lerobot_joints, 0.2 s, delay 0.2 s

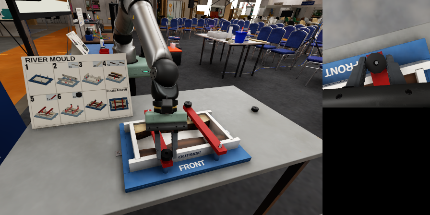R joints -4 60 3 64 -18 31 28, 802 48 96, 44 -7 -89, -17 -99 0, 33. Torso joints 584. Base. Camera 1080 -56 437, -81 24 -53, 27 96 3
{"j1.pos": -3.9, "j2.pos": 60.4, "j3.pos": 3.0, "j4.pos": 64.2, "j5.pos": -17.7, "j6.pos": 30.7, "j7.pos": 27.9, "grip.pos": 30, "t1.pos": 583.8, "forward.pos": 0.0, "left.pos": 0.0, "turn_left.pos": 0.0}

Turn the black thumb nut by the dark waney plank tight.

{"j1.pos": -16.3, "j2.pos": 68.2, "j3.pos": -15.4, "j4.pos": 49.2, "j5.pos": -11.6, "j6.pos": 49.5, "j7.pos": 66.5, "grip.pos": 21, "t1.pos": 584.2, "forward.pos": 0.0, "left.pos": 0.1, "turn_left.pos": 0.0}
